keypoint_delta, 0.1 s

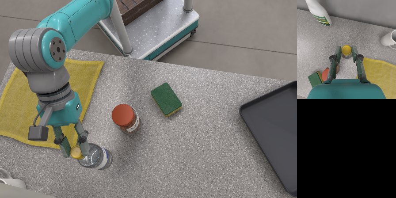R -222 530 66, 4 76 -64, -100 1 -6, 30. Camera 1664, -10 94 32, 99 11 0

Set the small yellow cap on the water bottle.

R515512498462504496483503511
